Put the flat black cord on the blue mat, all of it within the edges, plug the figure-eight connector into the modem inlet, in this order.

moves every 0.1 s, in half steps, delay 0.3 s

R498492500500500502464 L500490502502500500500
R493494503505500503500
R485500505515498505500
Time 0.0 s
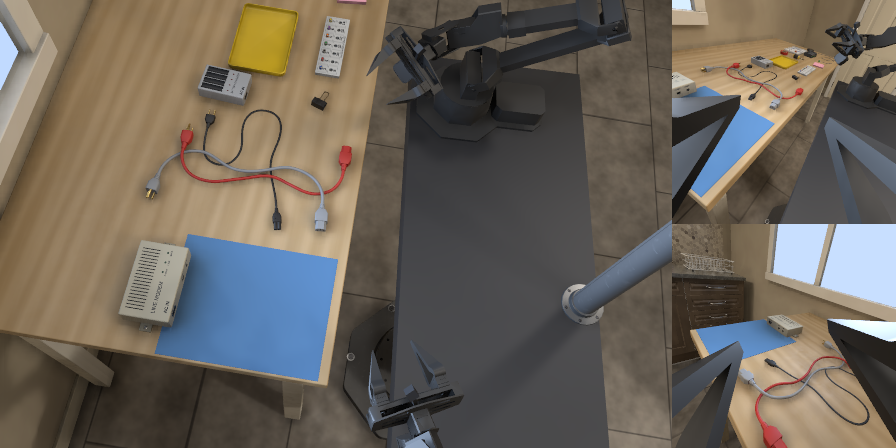C565 R541755437426508433436459565066 L541753310465519592593495536066

R467510511532496511500
R449518519554492516500
R433526526569484522500
R423532532581476524500
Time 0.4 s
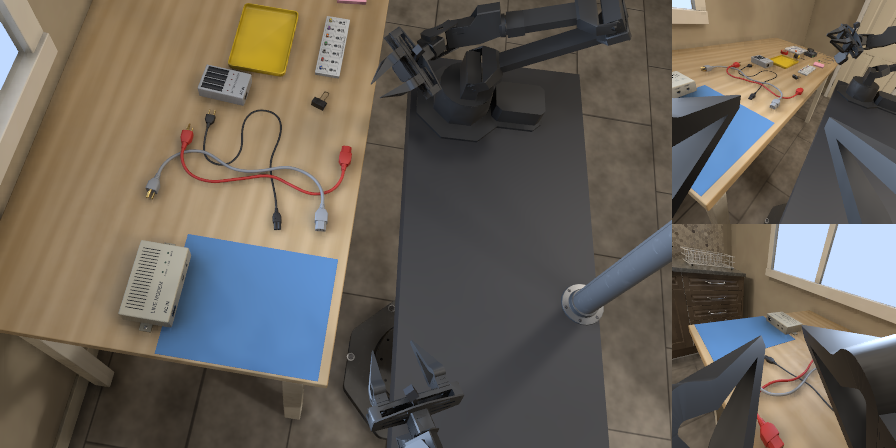C565 R540757437427511433436455563030 L541753310465519592593495537066

R416536535584466527500
R414538534584460529500
R415538532579452530500
R415538532575448531500
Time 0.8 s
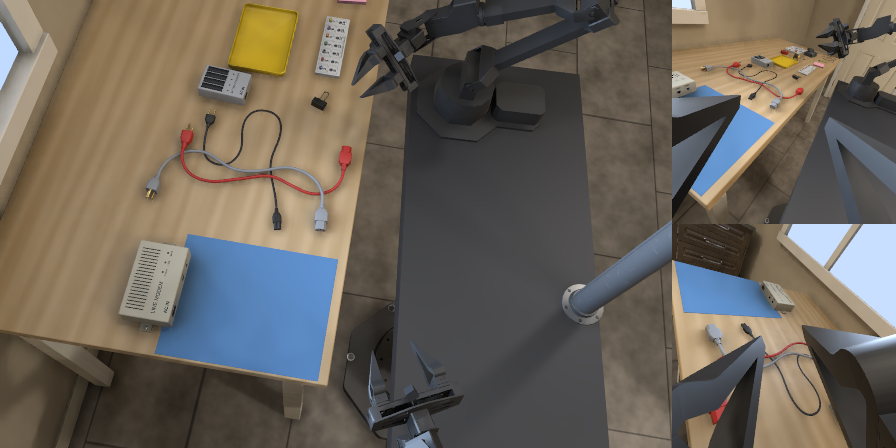C565 R530763441431530434438429533030 L541753310465519592593495537066

R417536533571444532500
R419536533568440534500
R421534534566436535500
R421534532564432537500
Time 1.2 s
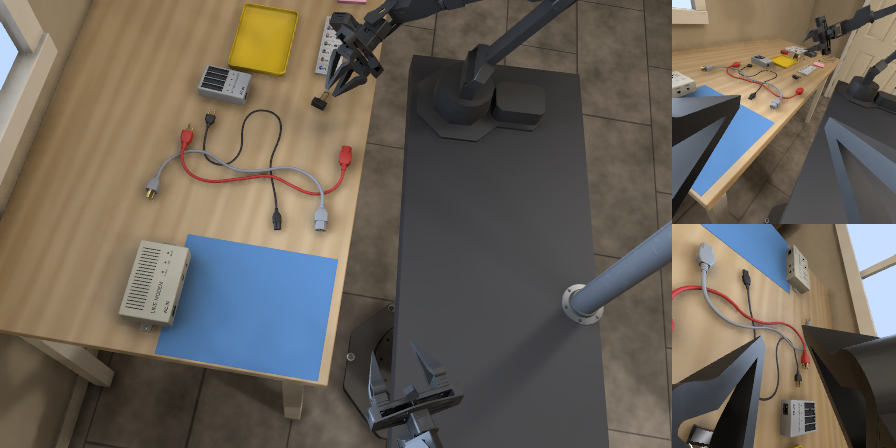C565 R517771446443550435450416480030 L541753310465519592593495537066

R421534532561430538500
R421534532561428538500
R422534530559424538500
R420534527557422537500
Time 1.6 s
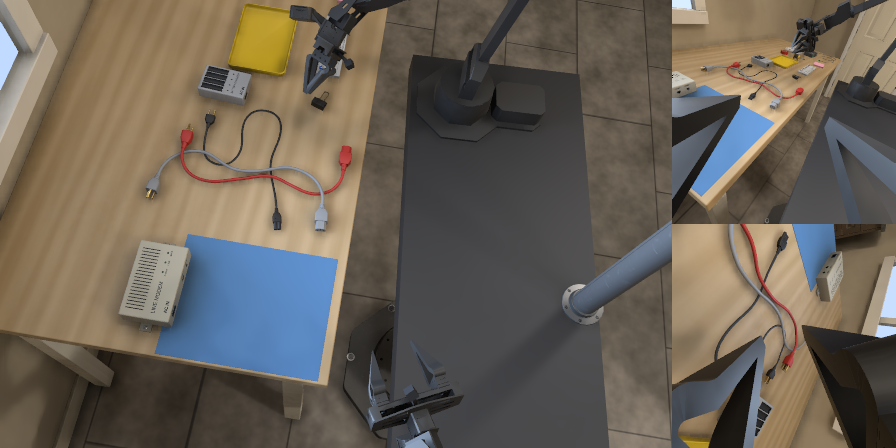C565 R505778451455564437482425436030 L541753310465519592593495537066

R422532528555422537500
R424530528553424537500
R424528530552424534500
R426526531550424532500
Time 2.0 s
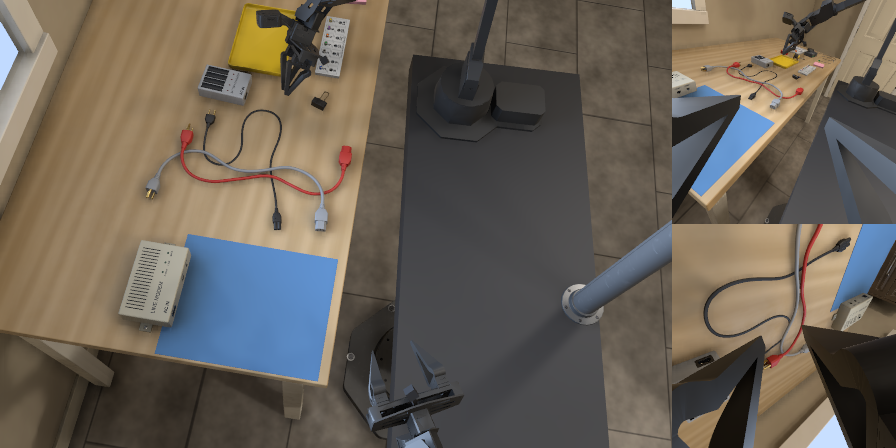C565 R493786457467576444529452417030 L541753310465519592593495537066

R428528527547428529500
R434532518541436526500
R441538505531450519500
R451544491521466515500
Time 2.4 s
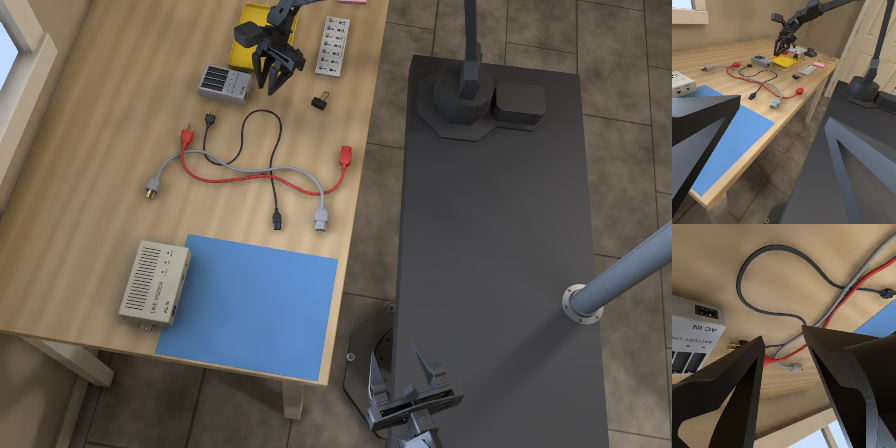C565 R482792462474586455569484430030 L541753310465519592593495537066

R461542483
R469536481
R477522485
R482510488
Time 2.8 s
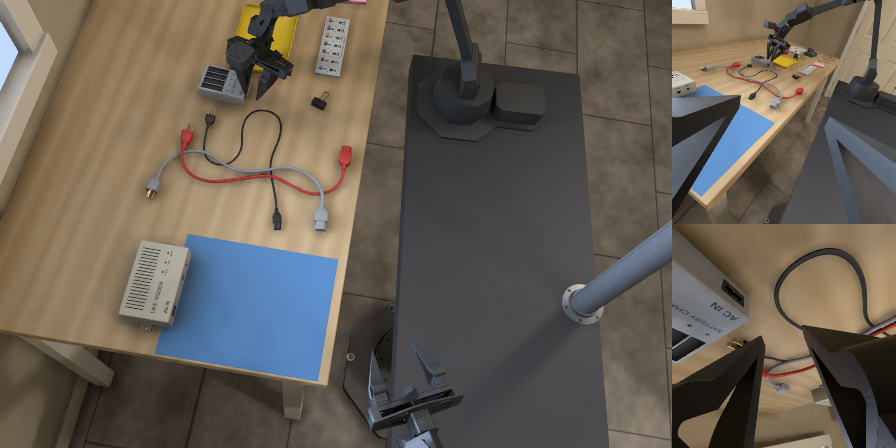C565 R474801463478590463587501450030 L541753310465519592593495537066

hold
hold
hold
R489488495501498504495
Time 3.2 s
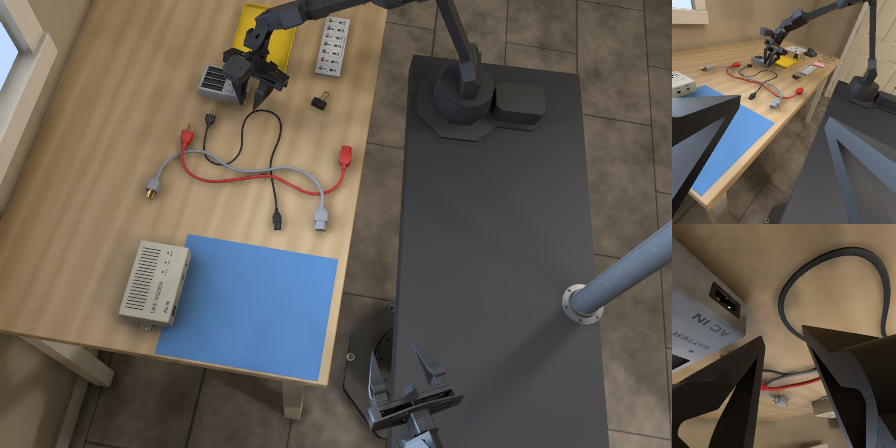C565 R473807460478591464588502452030 L541753310465519592593495537066

R487490493
R488494491503498505495
R485498484505498505500
R482504482507498506500
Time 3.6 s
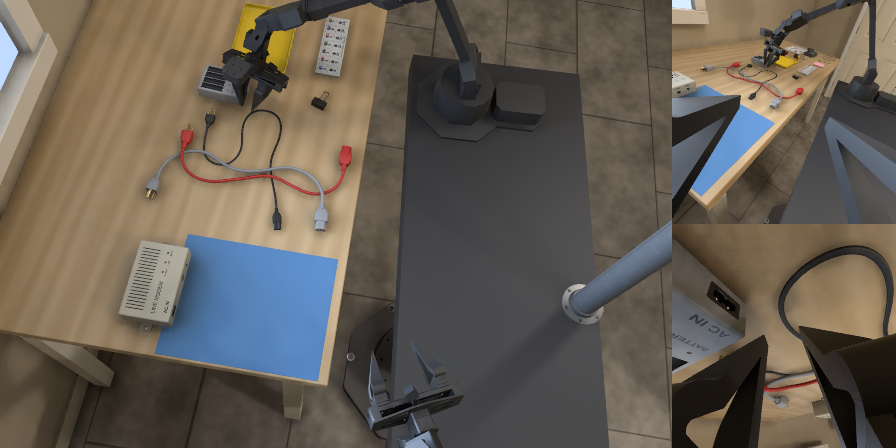C565 R472807460478591464588502452025 L541753310465519592593495537066

R482508480
R482510482505498505500
R483510486
R484508490503500507497
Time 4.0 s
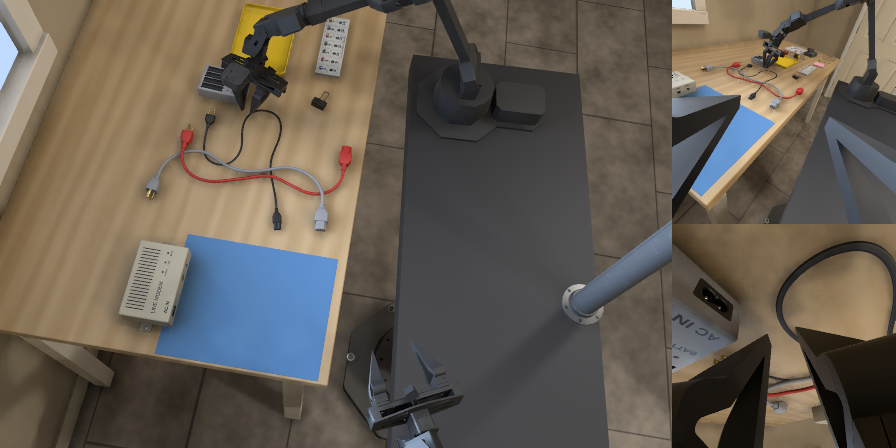C565 R472810458478592466588503453020 L541753310465519592593495537066

R483504492
R485500495
R489498495
hold
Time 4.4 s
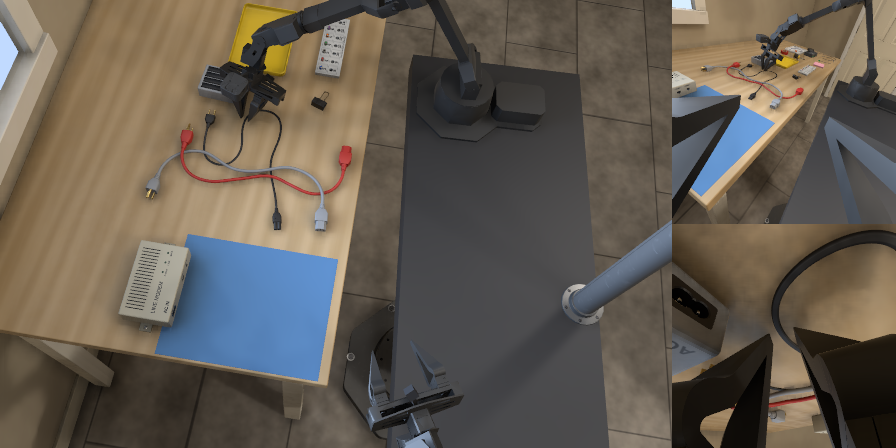C565 R471813456478592468588505453017 L541753310465519592593495537066

R491494496
R491488496499500504495
hold
R491486496499500504495
hold
R488486497499500504497
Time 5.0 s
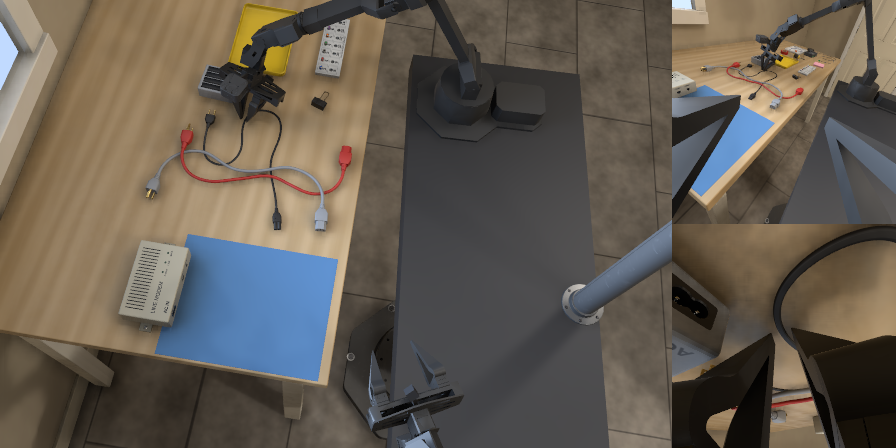C565 R470813456478592468588505453014 L541753310465519592593495537066

hold
R488486497499500504497
hold
hold
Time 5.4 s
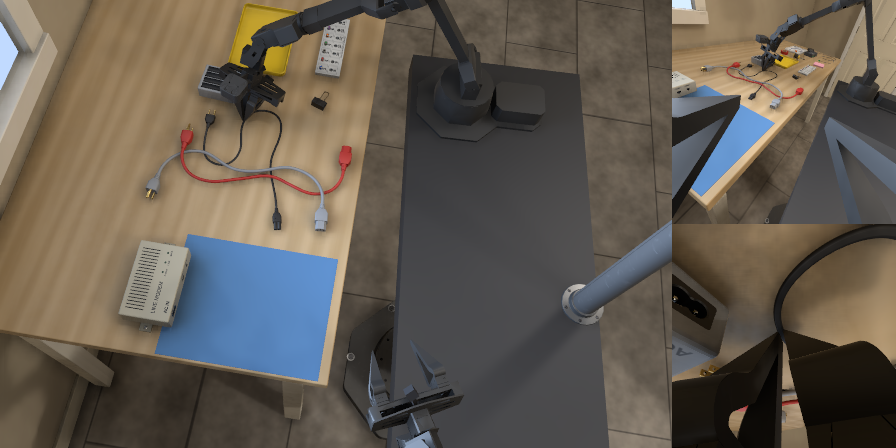C565 R470813456478592468588505453003 L541753310465519592593495537066

R492484498499500504520
R494480501
R496482501
R495482503
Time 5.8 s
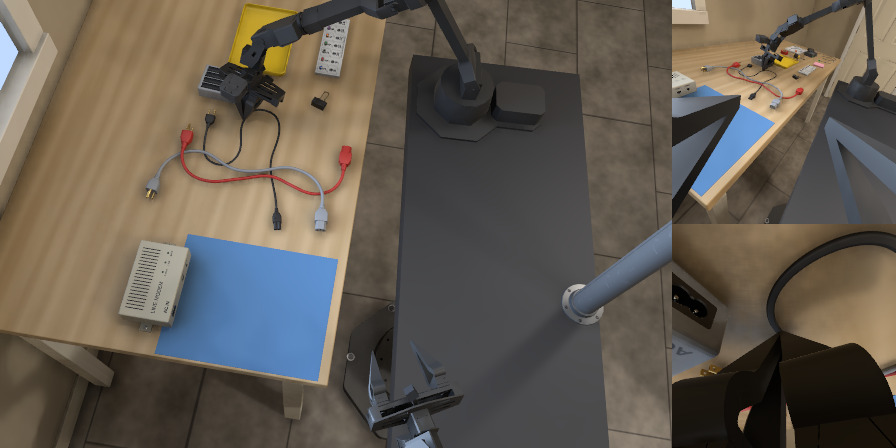C565 R470813456478592468588505453001 L541753310465519592593495537066

R494488501
R494496501
R492502498
R492506498
R492508498
R493508496
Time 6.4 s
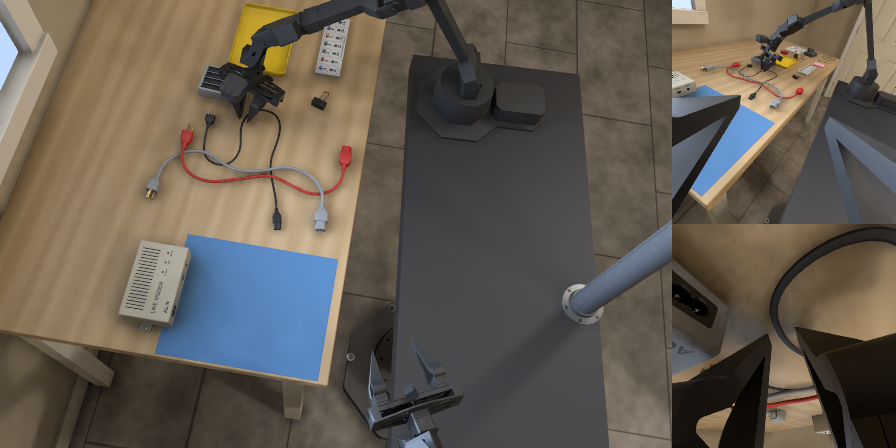C565 R470813456477592468589505454020 L541753310465519592593495537066

R493502496
R493496496502500502495
hold
R492496498502498502495
hold
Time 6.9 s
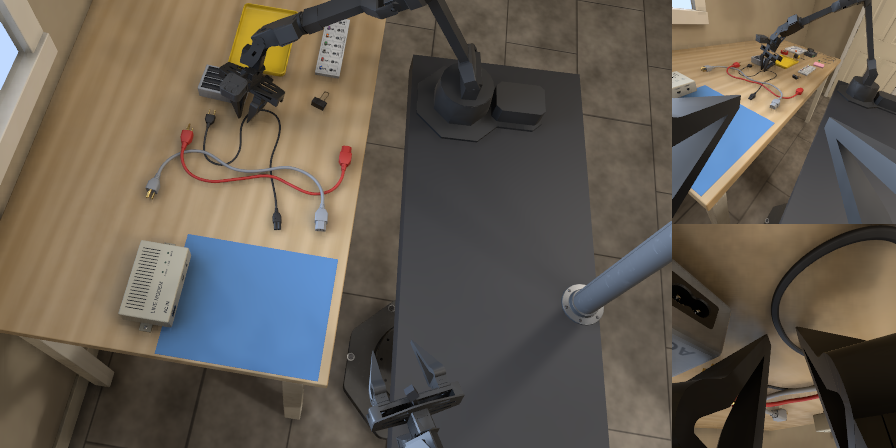C565 R470814456477592467588505453021 L541753310465519592593495537066

R490494498501498504496
hold
R488494499501498504497
hold
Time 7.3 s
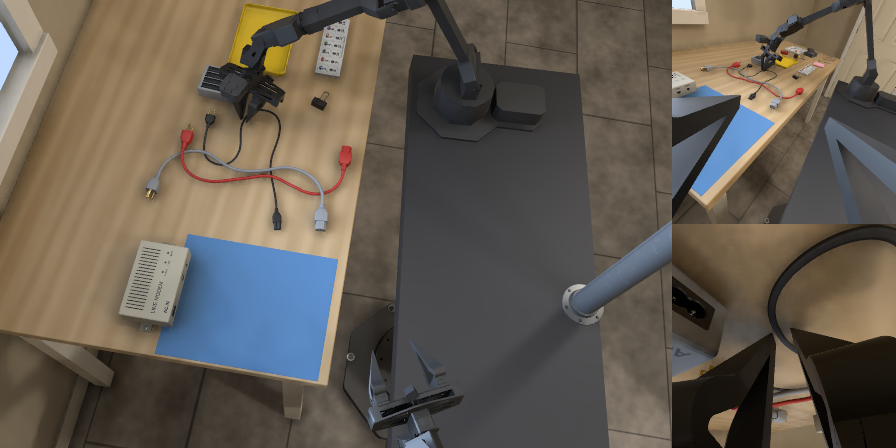C565 R470814456478592467588504453013 L541753310465519592593495537066

R488494499503498505497
hold
hold
R490494500501500504500
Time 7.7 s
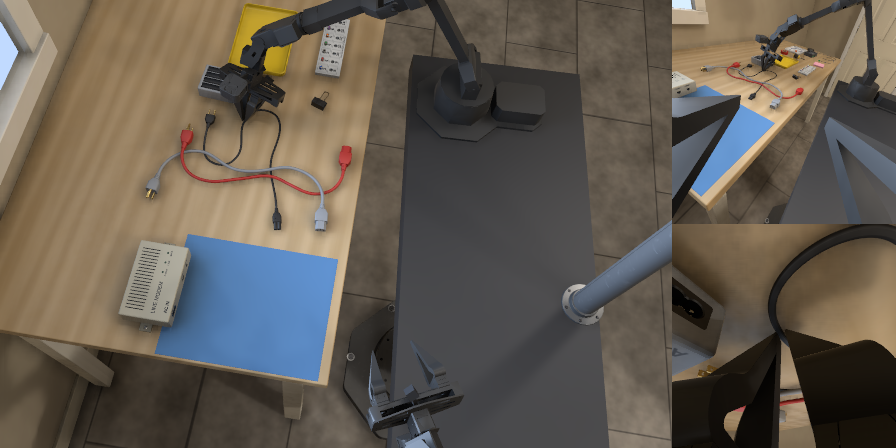C565 R470814456478592467588504453005 L541753310465519592593495537066

hold
R490494500501500504505
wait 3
R494490501
R495482503
R501468504501502504500
R506450508499508504500
R512426511499516506500
R510400510498524508500
R506384508498534508500
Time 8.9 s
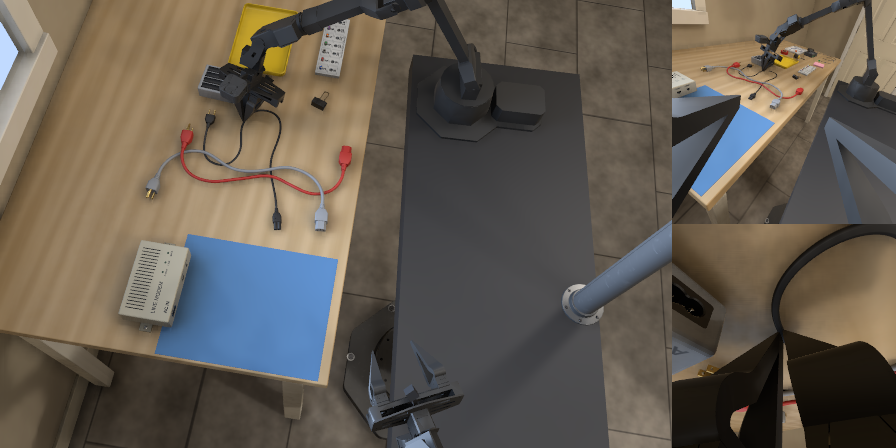C565 R470813456478592468588505453002 L541753310465519592593495537066

R503380505496542507500
R502378500496544507500
R501376496498546508500
R502372492499546506500
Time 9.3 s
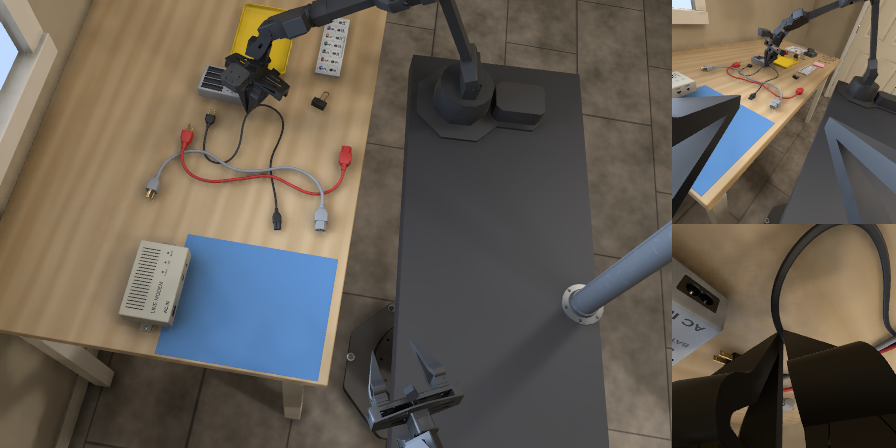C565 R473805457475592470582503442002 L541753310465519592593495537066

R501370488498546508500
R497368485498544510500
R498368483498544510500
R498370481498542510500
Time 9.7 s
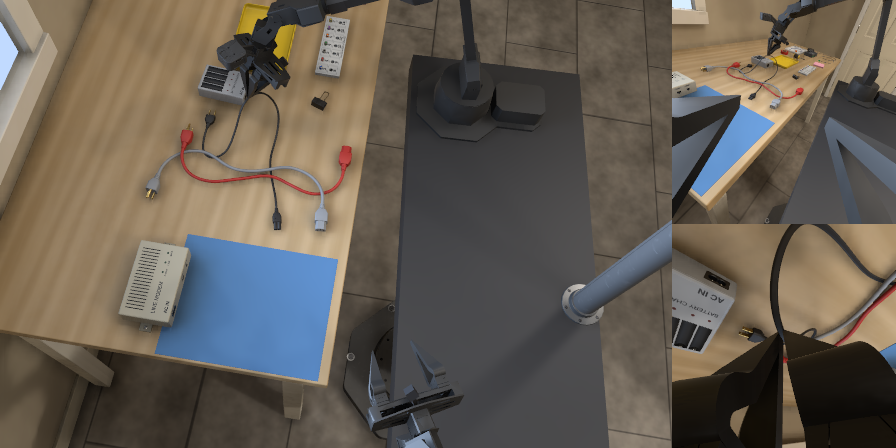C565 R474790457468592477561501421002 L541753310465519592593495537066

R501372478498538510500
R502372474500532510500
R505372468500524510500
R510370465500514510500
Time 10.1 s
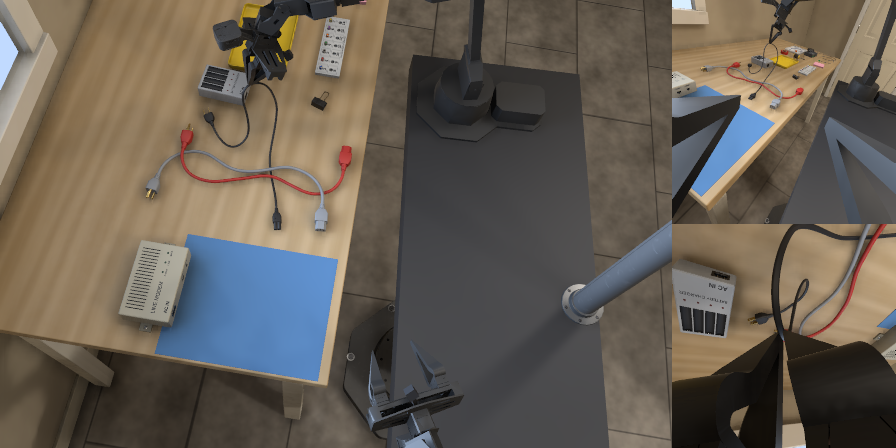C565 R475775455464592485537499407002 L541753310465519592593495537066

R513370462
R515370462498498510500
R515372462498494510500
R517374463498492510500
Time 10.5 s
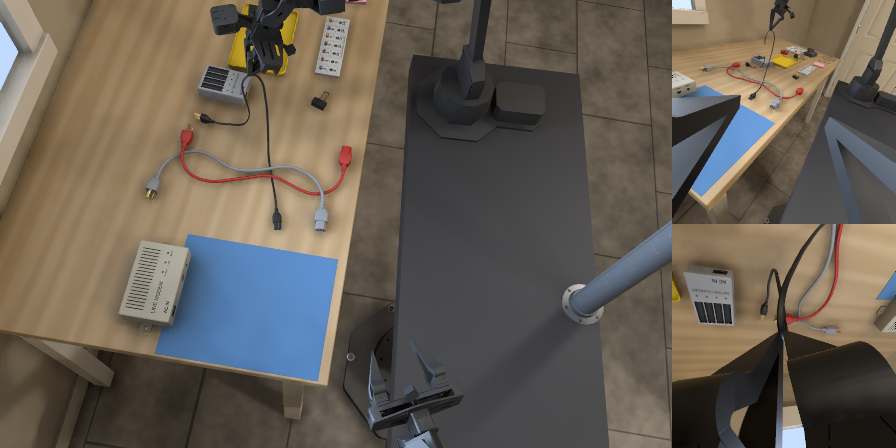C565 R476761450462592491522499402002 L541753310465519592593495537066

R519378459498492508500
R519384459498490508500
R520392457499490506500
R516398456498488508500
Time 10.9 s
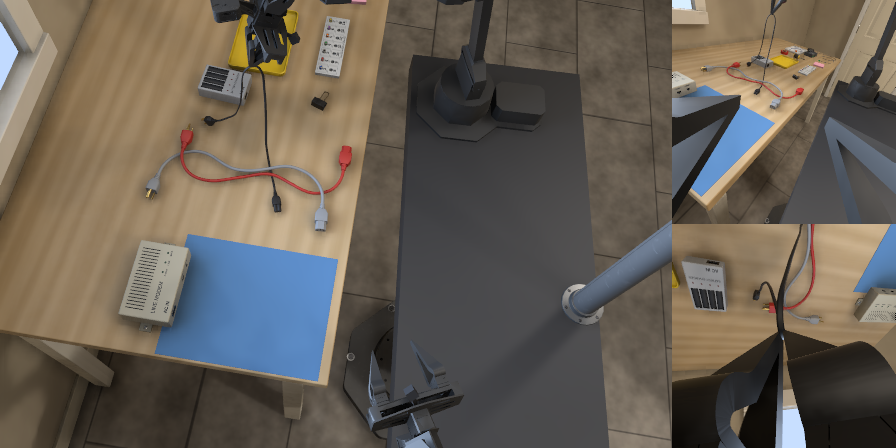C565 R478745444461592490524500403002 L541753310465519592593495537066

R516400454497488512500
R519402451494488519500
R522406449493488523500
R521412453490488526500
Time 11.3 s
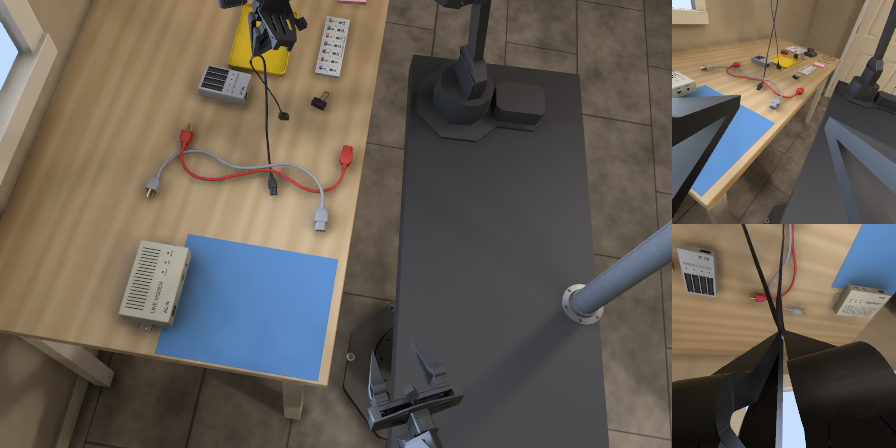C565 R480729438460591488529500404002 L541753310465519592593495537066

R519418461490490526500
R518424473490492525500
R518428484491496523500
hold
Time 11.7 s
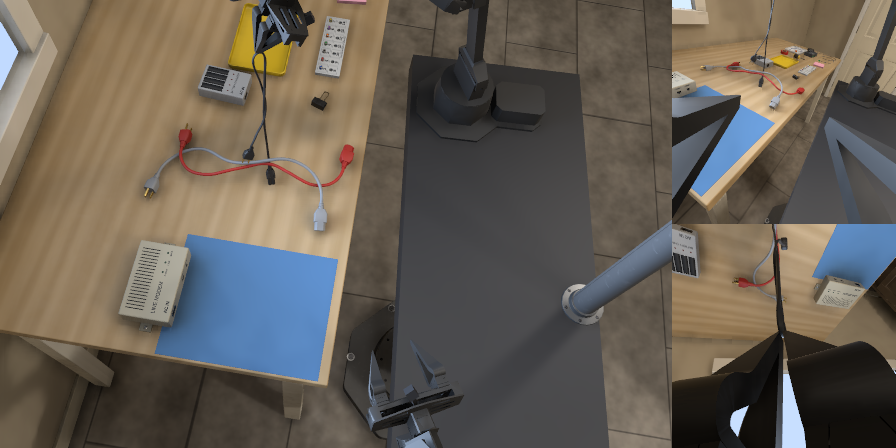C565 R483718430454587482536500407002 L541753310465519592593495537066

R515450499495498513500
hold
R512460503
hold
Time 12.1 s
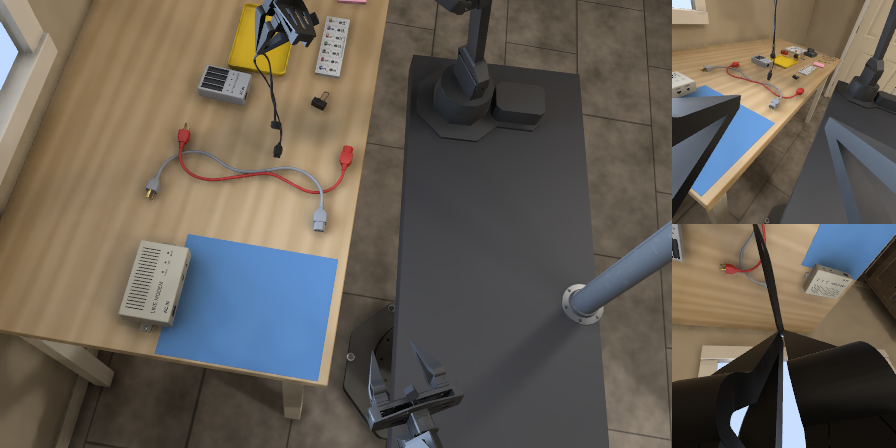C565 R483714426449583479538500408002 L541753310465519592593495537066

hold
hold
hold
hold
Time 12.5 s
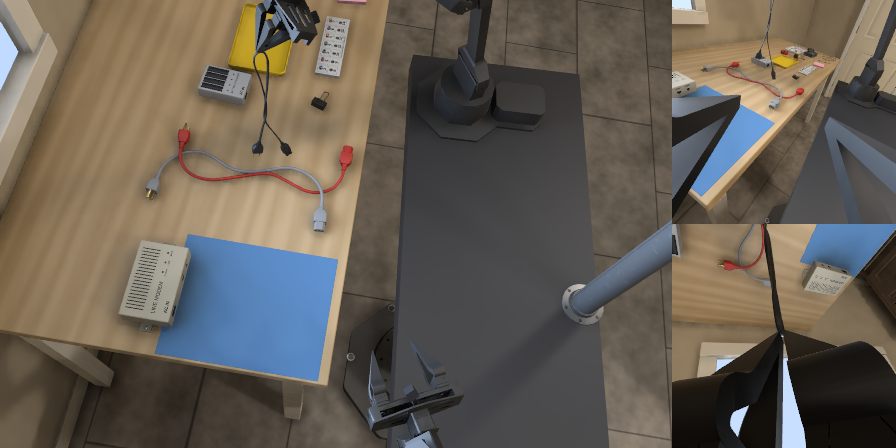C565 R483712425448583478539500408002 L541753310465519592593495537066

hold
hold
R510472500 L494492501498500508470
R507476495499498506500 L484494500493502515500
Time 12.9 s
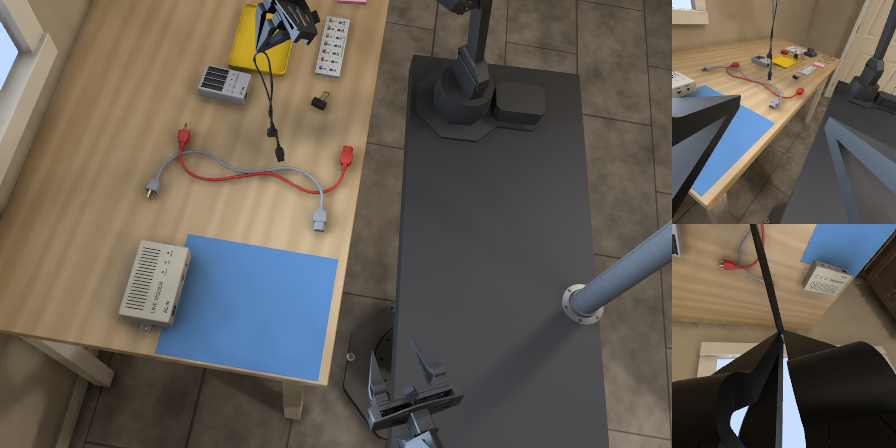C565 R483712425448582478539500408002 L541753310465519592593495537066

R501486488499498504500 L466498496483502529500
R494496480500496502500 L451498497477504540500
R484516470500496498500 L440498495468506550500
R478526462500494498500 L433500495463510553500
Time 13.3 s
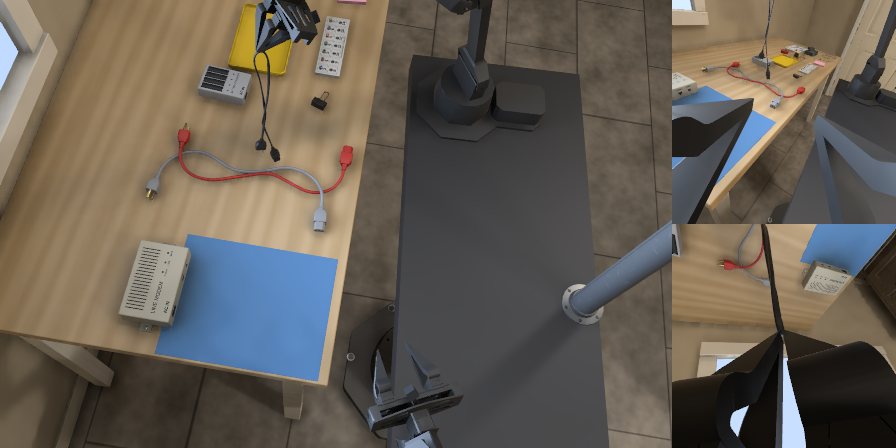C565 R483712425448582478539500408002 L540753309465520591593498536037

R472534453500492500500 L430500494461512555500
R468540444500492502500 L430502494457516554500
R464546431500490502500 L430502494456518552500
R463552420500488502500 L430504494456522550500
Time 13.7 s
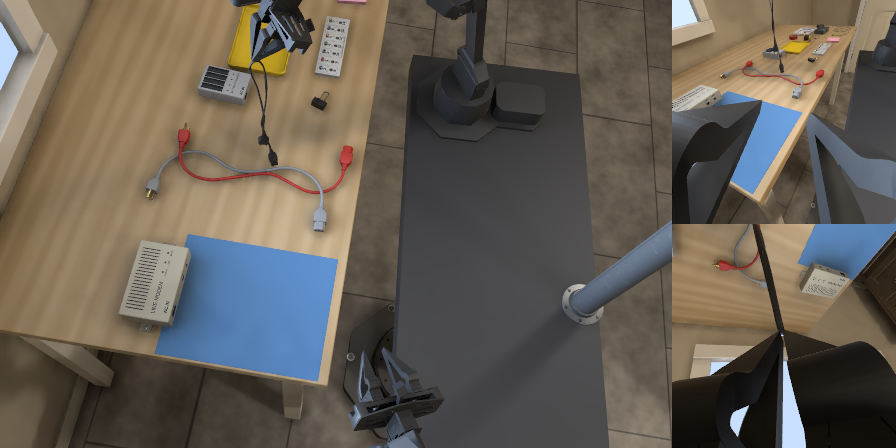C565 R481715422450584478540500409002 L532756308462527588591526532036

R460558411497488503500 L430506494454524549500
R459560407496488507500 L430506493455528547500
R465560402493486511500 L430504493453530545500
R472556395493486513500 L432504493454532543500
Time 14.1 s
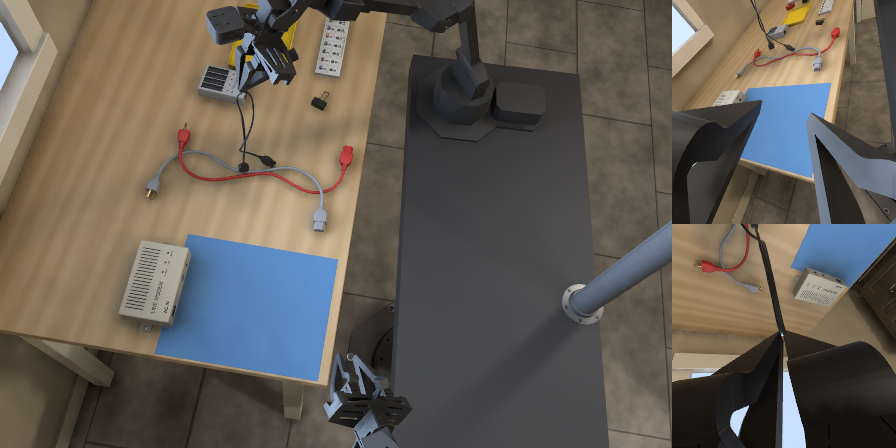C565 R475726412453585477545500411002 L521758307461538584582556512036

R479552391491486514500 L432504493454534543500
R484556390491484512500 L432506491454536541500
R486552386491484514500 L432504491454536539500
R491546385488484518500 L432504491454538539500
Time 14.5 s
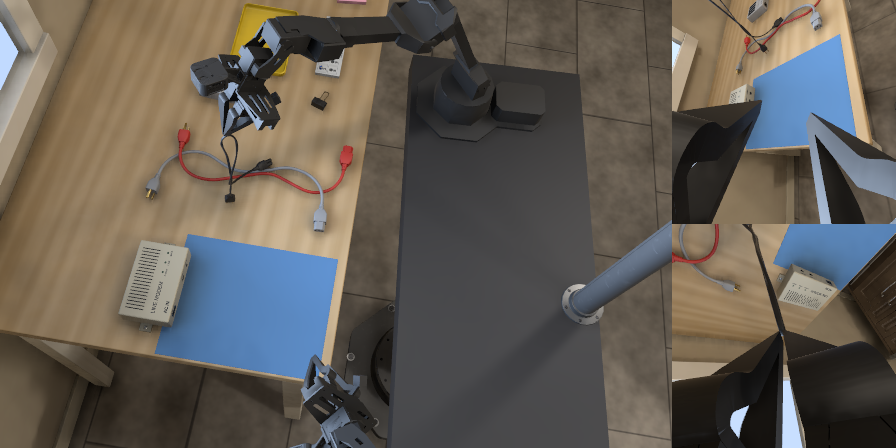C565 R469738397453583472551500414002 L510761305464551578565574482036

R496528382485484521500 L434504491455540537500
R502516380482484525500 L434504491455540537500
R507510379480484524500 L435502490453540535500
R511496379478484526500 L437500490453540535500
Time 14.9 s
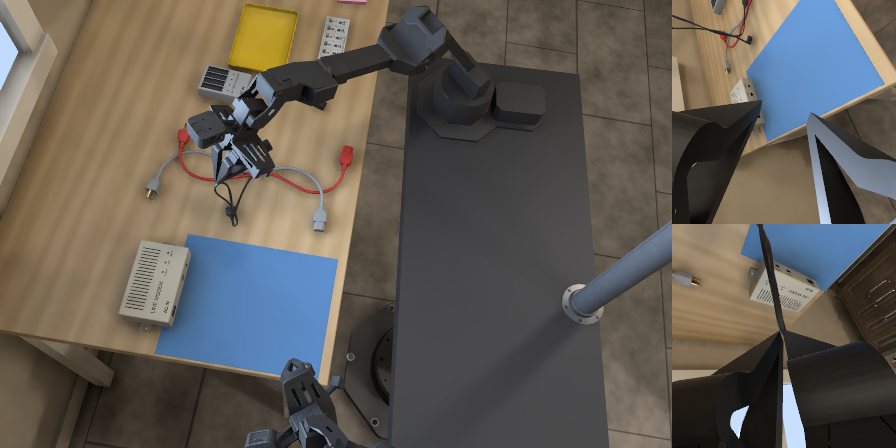C565 R466750379451580465558500419002 L501764304467563570542576451036

R518484381477482528500 L437500490454542533500
R526468383475482529500 L436502492454542533500
R535456387477480530500 L438502494454542531500
R547448392479478530500 L438500494455542529500
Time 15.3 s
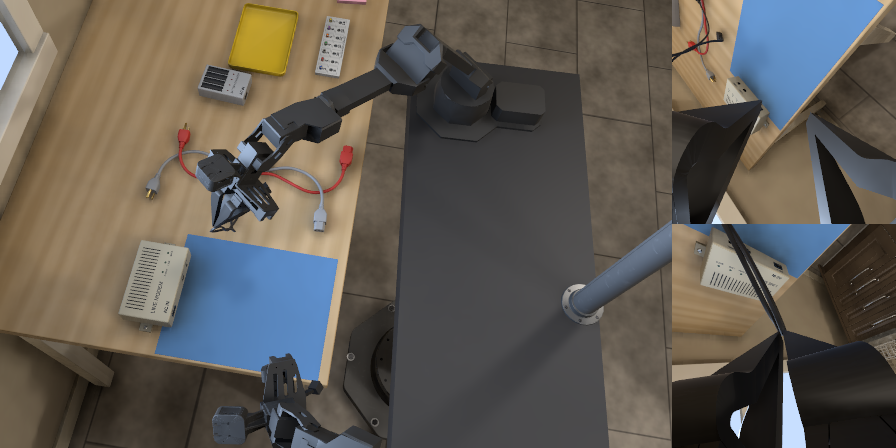C565 R467755360446570453565500424002 L491767302469575559514564425036

R556448398485474531500 L438500494453542528500
R564448408491472531500 L436500492453540528500
R567460421500470529500 L438500492453538526500
R569472431508468526500 L442498493456536523500
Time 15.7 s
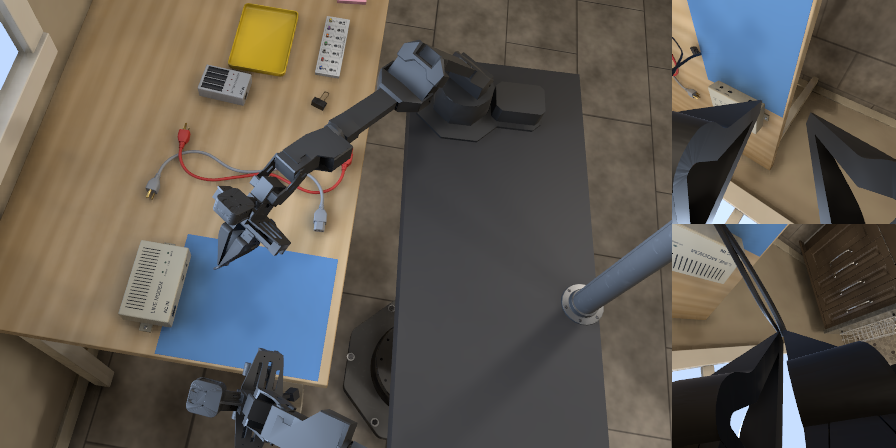C565 R472755342443557441573502431002 L482770300469584544486542410036

R568484445517466526500 L452496495465530519500
R565498457525462526500 L464492498476522515500
R564514471535458526500 L475488501487512511500
R561534485544456524500 L485484503
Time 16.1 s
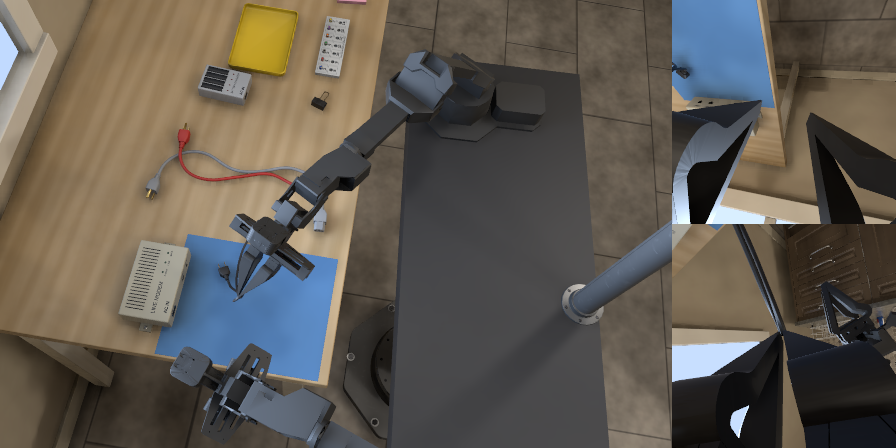C565 R482752329446550432582514445002 L473773298466590528461514409036

R555548500550454523500
R551560511555452520500
R544572524557450519500
R538580533559448519500
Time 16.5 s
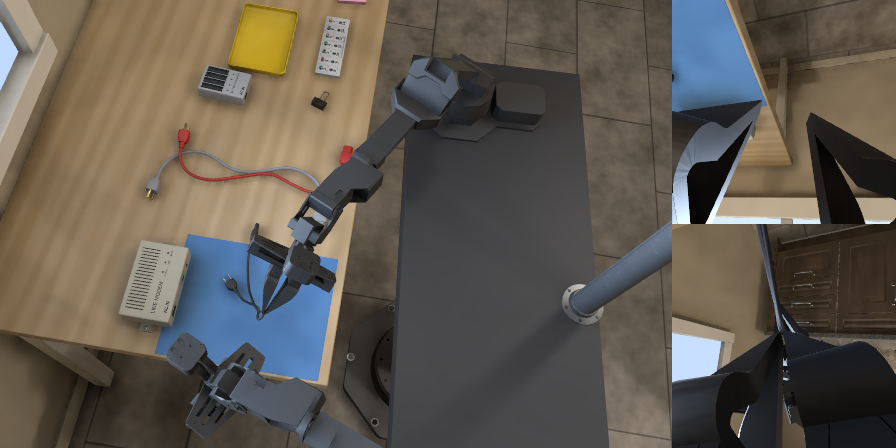C565 R492757324454557431589536471002 L469774297464591521453502412036

R532580542555448519500
R524578546553448518500
R519574553547450517500
R514568558543452518500
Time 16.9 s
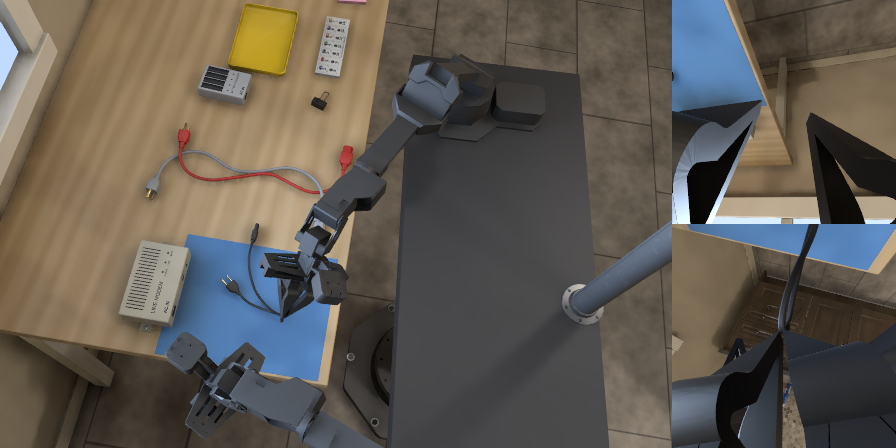C565 R500770327465573442586550512002 L469774297464591521453501412036

R506560565537456517500
R497538567529458519500
R490514565518462518500
R486502562512464519500
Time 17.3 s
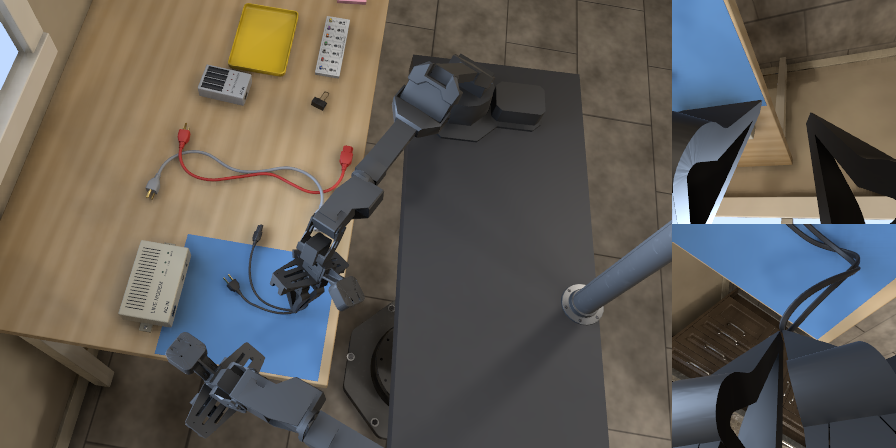C565 R504787335473586457571548552002 L469774297464591521453501412036

R485498556508468518500
R487494550506470520500
R487492542502474519500
R486490536500478516500
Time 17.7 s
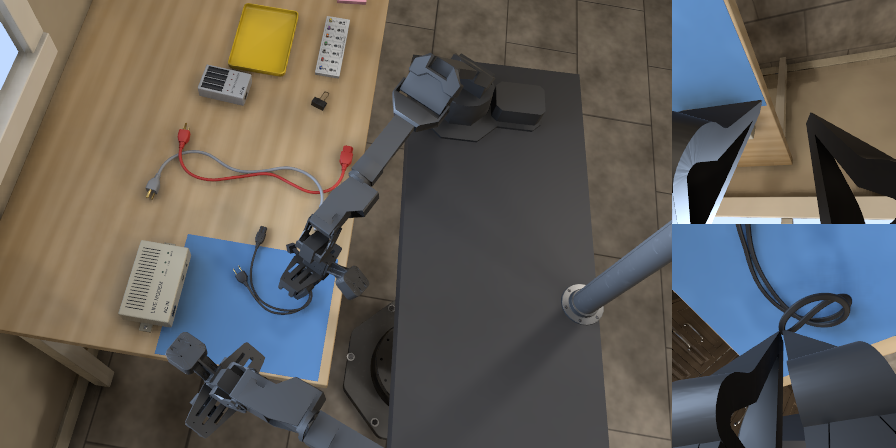C565 R504800346477592467551540576002 L469774297464591521453501412036

R485488531499482514500
R484486527499486512500
R483480519497490512500
R483478513495492511500
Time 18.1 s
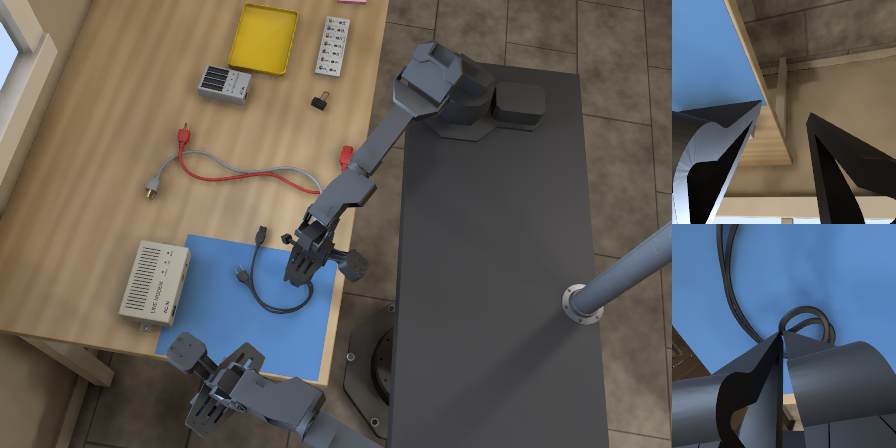C565 R504807354475592469535538586002 L469774297464591521453501412036

R484474507495492511500
R485472505
R485470503
R485472505496498507500
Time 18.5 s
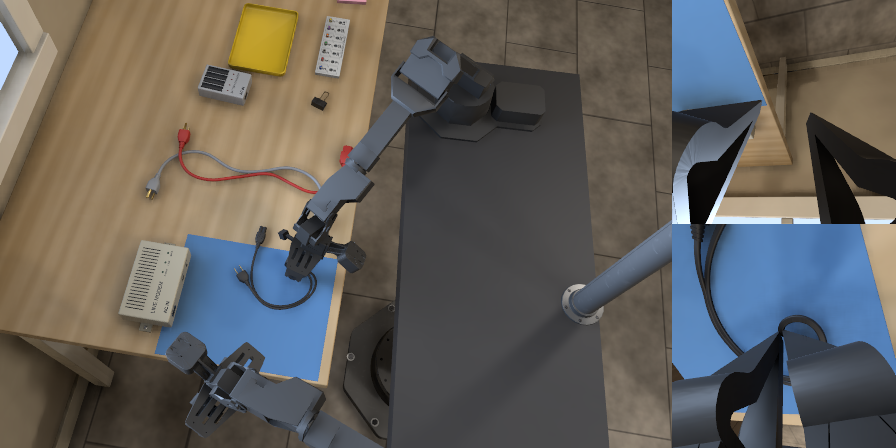C565 R502812359475592470527537589002 L469774297464591521453501412036

R482472506
R482474506
hold
hold
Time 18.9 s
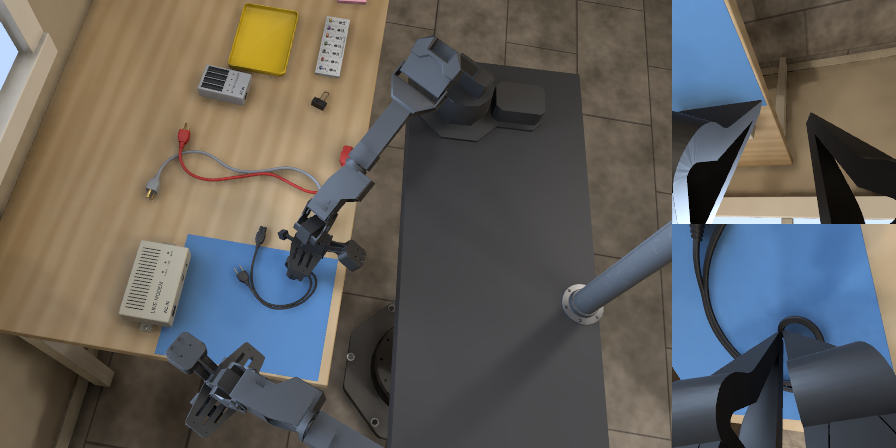C565 R502812359474591469523537590002 L469774297464591521453501412036

L494486507502508502500
L496488507500516502500
L496494509500532500500
L494500507500544498500
L494506507505556497500
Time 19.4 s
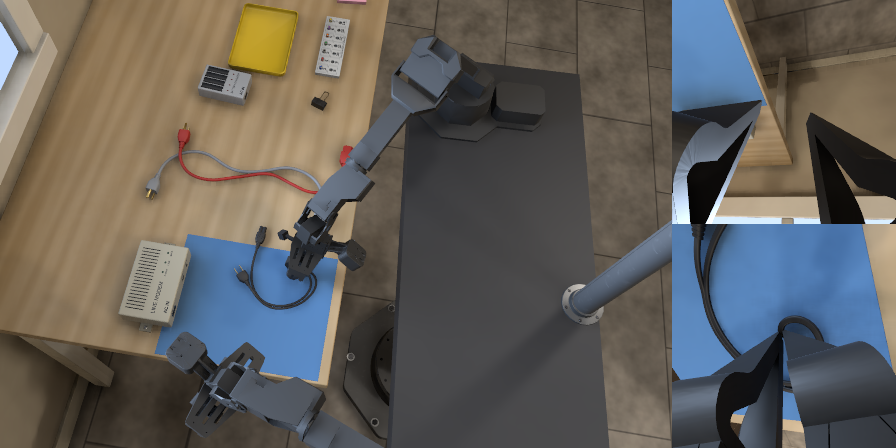C565 R502812359474591469522537590002 L469774297464591521452501412036

L494508509509562498500
L495508511513566499500
L495506513516568502500
L495506513521568505500
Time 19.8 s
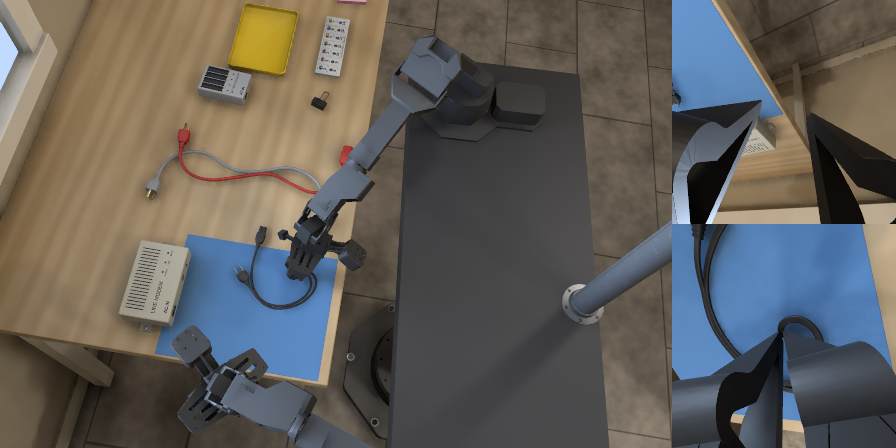C565 R502812359474591469522537590002 L469776298472592527432501427036

L495506513525566510500
L495504511528562512500
L495502511528554512500
L494498509524542512500
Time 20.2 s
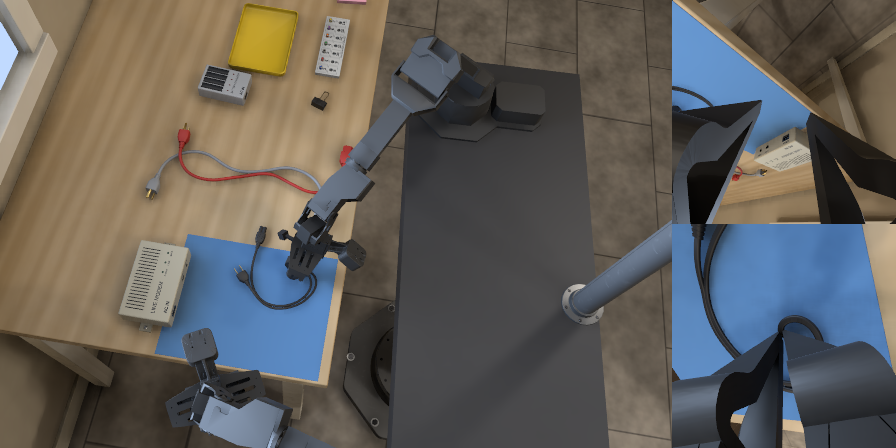C565 R502812359474591469522537590002 L470780299488590541408505461036

L494494509519528508500
L492488506513514507500
hold
hold
